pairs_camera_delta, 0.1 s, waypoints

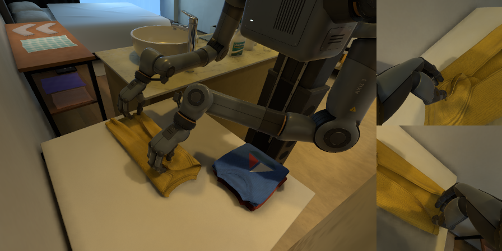R -218 -48 762, -7 77 63, -78 35 -52, 21, tips 17 28 124, 25 65 125, 6 65 124, -14 65 121. L -77 105 581, -7 77 64, 77 -36 52, 22, tips 17 -28 123, 25 -66 124, 6 -66 125, -14 -66 121. Base. Camera 1274, 6 -77 -64

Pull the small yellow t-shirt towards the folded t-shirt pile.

R: position x=-4 y=+2 z=-4 rotation rx=+0.3 ry=+0.5 rz=-0.5 grip=+4 thumb thumb_x=+0 thumb_y=-4 thumb_z=+0 index index_x=+1 index_y=+4 index_z=+0 middle middle_x=+0 middle_y=+4 middle_z=+0 ring ring_x=-1 ring_y=+4 ring_z=+0 | L: position x=-5 y=+3 z=-3 rotation rx=+0.4 ry=+0.2 rz=-0.3 grip=+5 thumb thumb_x=+0 thumb_y=+4 thumb_z=+0 index index_x=+1 index_y=-4 index_z=+0 middle middle_x=+0 middle_y=-4 middle_z=+0 ring ring_x=-1 ring_y=-4 ring_z=+0 | base forward=+0 left=+0 turn_left=+0.0
